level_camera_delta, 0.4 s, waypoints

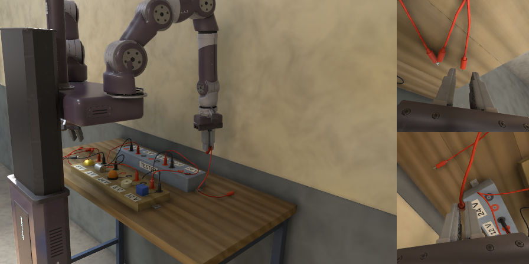R 52 355 1185, 5 100 5, -91 7 -41, 11. L -577 462 1595, 10 91 41, -97 0 24, 27. Base. Camera 1348, 1 25 97, 100 -5 0

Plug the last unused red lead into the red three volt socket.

R410507542462473480489 L500500500500500500500 B500500500
